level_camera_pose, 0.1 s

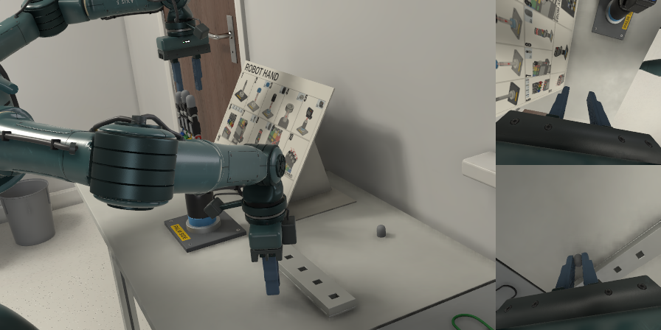R -13 530 843, 1 100 0, 8 0 100, 14. L -168 313 1368, 0 100 0, -91 0 -42, 34. Base. Camera 567, -4 36 93, 99 10 0
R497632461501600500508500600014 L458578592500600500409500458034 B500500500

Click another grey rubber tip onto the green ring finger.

R497629461500600500508500600010
